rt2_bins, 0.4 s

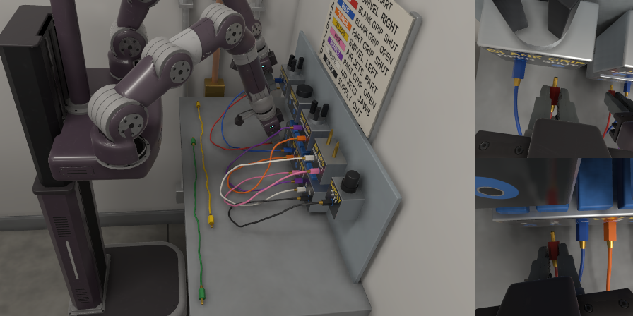R 521 67 62, 41 6 -91, 14 -99 0, 14. L 520 222 180, 45 -1 -89, -4 -100 0, 13. Base. Camera 175 -955 888, 16 74 -65, 99 -13 9

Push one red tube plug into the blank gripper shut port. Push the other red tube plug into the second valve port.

0 128 126 128 128 128 125 255 127 127 128 128 128 128 255 128 128 128
